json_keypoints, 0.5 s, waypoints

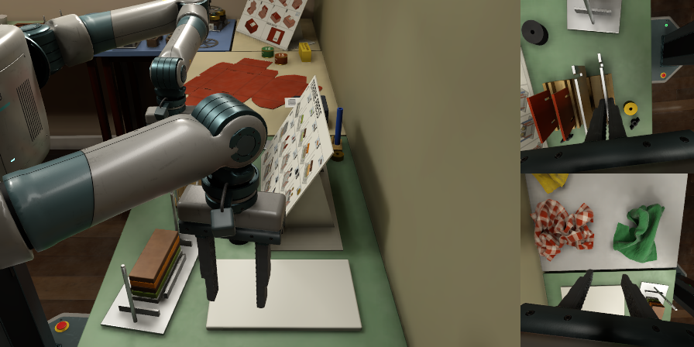R 626 -397 247, 0 0 -100, -99 13 0, 60. L 412 174 92, 0 0 -100, -100 -9 0, 6. Base. Camera 694 -874 758, -6 84 -54, 100 6 -1
{"right": {"points": [625.8, -397.8, 366.9, 665.7, -402.7, 246.9, 586.3, -392.3, 246.8]}, "left": {"points": [411.4, 174.3, 211.7, 399.2, 172.9, 91.6, 424.5, 175.2, 91.7]}, "base": [0.0, 0.0, 0.000]}

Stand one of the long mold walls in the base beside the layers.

{"right": {"points": [625.9, -397.8, 366.9, 665.8, -402.6, 246.9, 586.4, -392.3, 246.8]}, "left": {"points": [409.6, 165.5, 237.9, 399.8, 164.4, 117.9, 419.9, 166.2, 118.0]}, "base": [-0.1, 0.0, 0.000]}
